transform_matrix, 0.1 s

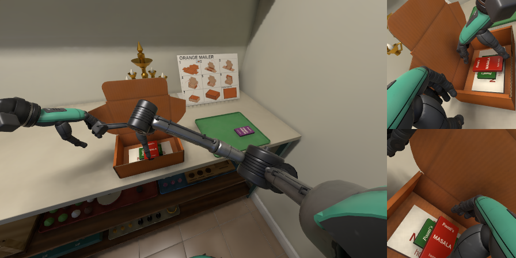R 534 5 898, 0 0 -100, 100 0 0, 96, tips 15 -12 123, 21 102 125, 4 106 126, -12 106 121, -28 102 103. L 540 167 962, -1 -15 -99, -61 79 -11, 31, tips 15 -24 124, 21 -70 125, 4 -70 125, -12 -71 122, -28 -73 109. Base. Head -19 33. Camera 147 -29 1287, 70 -28 -66, -33 -94 5
right matrix: -0.004 1.000 0.000 0.534 1.000 0.004 0.000 0.005 0.000 0.000 -1.000 0.898; gripper: 0.096; thumb: 0.015 -0.012 0.123; index: 0.021 0.102 0.125; middle: 0.004 0.106 0.126; ring: -0.012 0.106 0.121; little: -0.028 0.102 0.103
left matrix: -0.795 -0.607 -0.013 0.540 -0.598 0.787 -0.150 0.167 0.101 -0.112 -0.989 0.962; gripper: 0.031; thumb: 0.015 -0.024 0.124; index: 0.021 -0.070 0.125; middle: 0.004 -0.070 0.125; ring: -0.012 -0.071 0.122; little: -0.028 -0.073 0.109
base: 0.000 0.000 0.000
head: -0.338 0.580

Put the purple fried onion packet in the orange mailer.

right matrix: -0.004 1.000 -0.002 0.530 1.000 0.004 -0.002 -0.027 -0.002 -0.002 -1.000 0.929; index: 0.021 0.106 0.124; middle: 0.004 0.107 0.126; ring: -0.012 0.107 0.121; little: -0.028 0.105 0.102
left matrix: -0.795 -0.607 -0.012 0.540 -0.598 0.787 -0.150 0.167 0.101 -0.112 -0.989 0.962; thumb: 0.015 -0.023 0.124; ring: -0.012 -0.070 0.122
